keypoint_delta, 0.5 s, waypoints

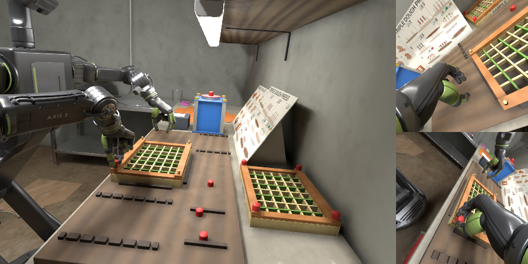R -230 308 675, 0 100 0, 9 0 100, 10, tips 14 33 124, 24 57 125, 6 60 125, -10 43 56, -22 42 51. L -134 297 1017, 0 100 0, -100 0 7, 33, tips 15 -23 124, 24 -71 126, 6 -71 126, -10 -40 66, -21 -39 59. Base. Camera 1232, 2 28 96, 100 -7 0

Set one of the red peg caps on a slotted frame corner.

R499503500500501495501501506t500496500i500503500m500503500r500500500l501499501 L500500501495500500504500500t500500500i499499499m500500500r500500500l500500500 B500500500
